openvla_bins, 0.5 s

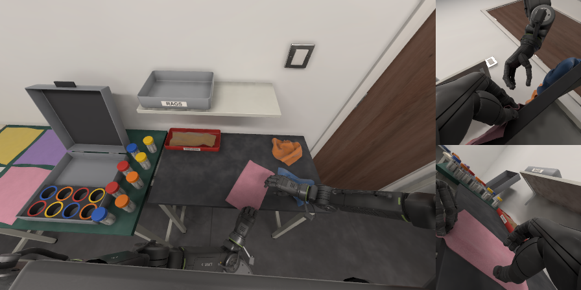R 225 188 687, -42 34 84, -74 -67 -10, 35, tips 13 15 104, 18 63 105, 4 63 105, -11 64 102, -23 65 92. L 152 280 677, 47 -29 83, -25 86 44, 0, tips 12 -34 105, 18 -42 106, 4 -40 106, -10 -40 102, -23 -40 92. Base. Camera 709, 0 -63 -78

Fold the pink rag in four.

128 128 128 128 128 128 110 128 128 128 128 128 128 128 128 128 128 128 128 128 128 128 117 92 114 128 128 128 0 128 128 128 128 128 128 128 128 128 128 128 128 128 128 128 128 128 128
